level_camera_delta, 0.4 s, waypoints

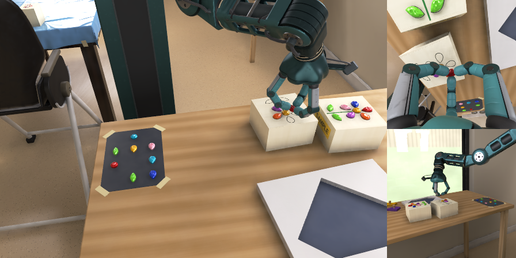R 213 433 569, -4 100 1, -64 -2 -77, 13, tips 0 -14 136, 13 7 136, -13 8 136. Base. Camera 1299, -3 64 76, 100 5 0

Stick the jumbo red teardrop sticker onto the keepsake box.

R499506500500500500487t500503498i497496497m503497497 B500500500
